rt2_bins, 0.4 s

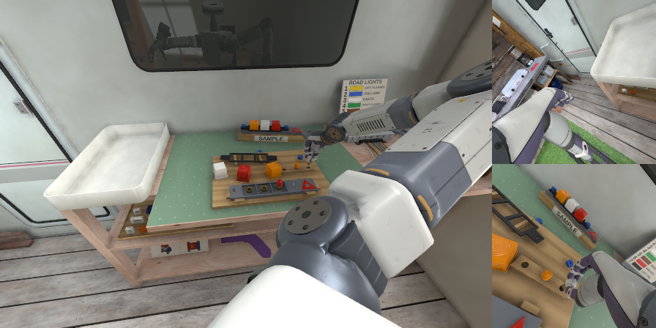R 192 -751 81, 0 0 -100, 63 -78 0, 13, tips 15 34 124, 24 61 125, 7 61 124, -10 41 58, -21 39 53. L 625 2 258, 0 0 -100, -100 0 0, 96, tips 15 12 123, 21 -106 124, 4 -106 125, -13 -107 122, -28 -104 102. Base. Head -59 39. Camera 94 -74 553, 40 -67 -63, -86 -52 0

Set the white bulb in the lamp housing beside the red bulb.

0 147 167 145 128 128 128 255 128 128 128 128 128 128 128 128 128 127 129 128 128 129 127 128 128 128 128 128 128 0 128 128 128 128 128 128 128 128 128 128 128 128 128 128 128 128 128 128 128 128
